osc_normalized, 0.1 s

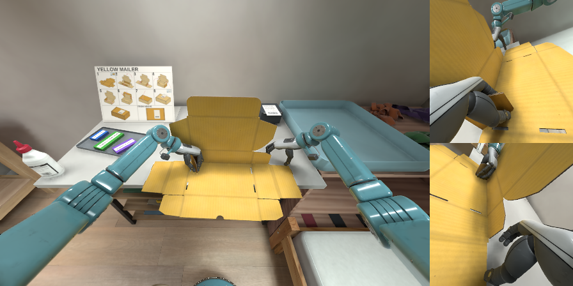R 576 -292 926, 0 0 -100, 61 79 0, 66, tips 15 6 124, 21 87 126, 4 87 125. L 530 83 917, -24 -14 -96, -45 89 -2, 0, tips 15 -38 124, 21 -51 126, 5 -51 123. Base. Head 0 42. Camera 129 0 1430, 74 0 -67, 0 -100 0

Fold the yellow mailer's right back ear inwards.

[0.001, 0.010, -0.001, 0.000, 0.000, 0.000, -0.37, 0.000, 0.000, 0.000, 0.000, 0.000, 0.000, 0.000, 0.000, 0.000, 0.000, 0.000, 0.000, 0.000, 0.000, 0.000, 1.00, 0.000, 0.000, 0.000, 0.000, 0.000, 0.000, 0.000, 0.000, 0.000, 0.000, 0.000, 0.000, 0.000, 0.000]
